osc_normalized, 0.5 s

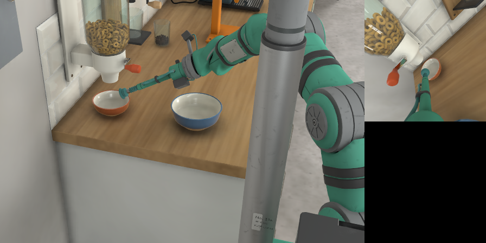R 539 629 71, -13 87 -47, 82 -17 -55, 40. Camera -625 129 821, 80 22 -56, 28 -96 2

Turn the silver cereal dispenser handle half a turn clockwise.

[-0.035, -0.266, 0.376, 0.241, -0.041, -0.161, -1.00]
